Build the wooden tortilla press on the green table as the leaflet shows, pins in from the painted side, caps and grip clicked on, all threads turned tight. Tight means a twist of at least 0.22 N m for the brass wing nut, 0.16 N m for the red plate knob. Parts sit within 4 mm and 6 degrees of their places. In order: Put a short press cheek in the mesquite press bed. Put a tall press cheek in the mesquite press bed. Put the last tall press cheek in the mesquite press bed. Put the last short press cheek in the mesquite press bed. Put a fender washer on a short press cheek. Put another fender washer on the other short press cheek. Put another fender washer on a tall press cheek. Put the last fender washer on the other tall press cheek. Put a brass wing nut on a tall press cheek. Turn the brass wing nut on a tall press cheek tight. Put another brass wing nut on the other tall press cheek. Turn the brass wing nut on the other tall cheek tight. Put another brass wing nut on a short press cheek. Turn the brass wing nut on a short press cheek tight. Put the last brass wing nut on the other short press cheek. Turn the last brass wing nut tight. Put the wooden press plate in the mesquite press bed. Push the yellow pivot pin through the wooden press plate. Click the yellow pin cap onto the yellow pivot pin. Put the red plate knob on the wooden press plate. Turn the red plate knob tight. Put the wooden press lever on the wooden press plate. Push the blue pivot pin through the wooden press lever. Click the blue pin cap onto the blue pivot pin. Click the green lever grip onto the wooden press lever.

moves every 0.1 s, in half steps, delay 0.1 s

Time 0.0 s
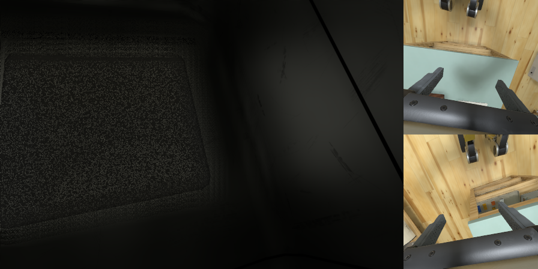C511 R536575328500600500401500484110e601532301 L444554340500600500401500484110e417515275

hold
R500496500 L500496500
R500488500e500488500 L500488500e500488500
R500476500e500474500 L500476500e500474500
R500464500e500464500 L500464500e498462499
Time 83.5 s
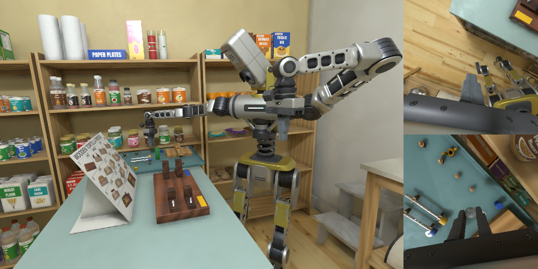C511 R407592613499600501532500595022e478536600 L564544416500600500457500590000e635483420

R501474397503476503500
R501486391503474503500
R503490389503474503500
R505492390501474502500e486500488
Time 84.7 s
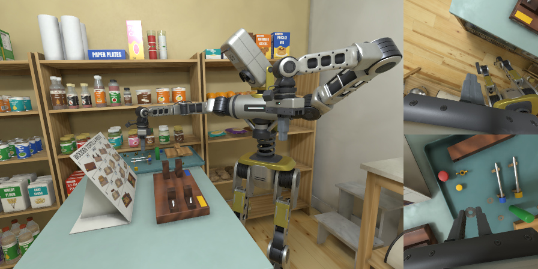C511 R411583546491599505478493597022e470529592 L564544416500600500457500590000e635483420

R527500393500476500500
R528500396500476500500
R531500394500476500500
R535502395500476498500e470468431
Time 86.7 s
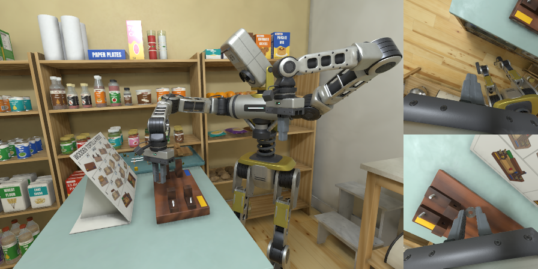C511 R459587439496600501410496543022e462516509 L564544416500600500457500590000e635483420

R561516423500478494500
R543528445499484496500
R519538472
R504532493
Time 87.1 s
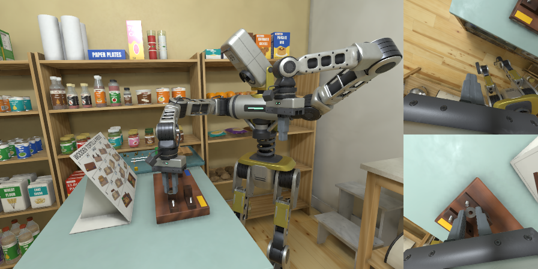C511 R471590423500600501404500528022e473521494 L564544416500600500457500590000e635483420

hold
hold
hold
hold
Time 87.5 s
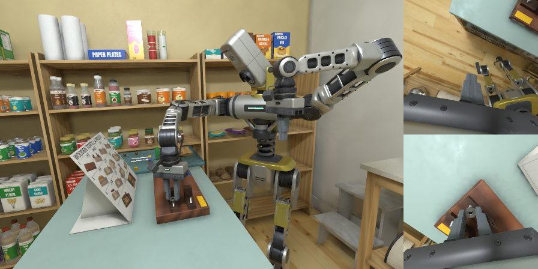C511 R472595423500600500404500528022e473524493 L564544416500600500457500590000e635483420

R500502500500498500500
R500506500
R502508500
R502510500
R500510500
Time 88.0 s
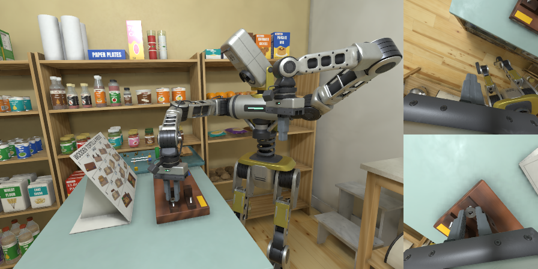C511 R472596423500600500404500527022e473524493 L564544416500600500457500590000e635483420

R500510500
R500510500
R500512500
R500510500
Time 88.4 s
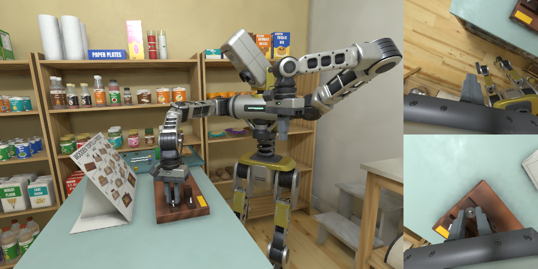C511 R472598423500600500404500527022e474525492 L564544416500600500457500590000e635483420

R500510500
R500510500
R500512500
hold
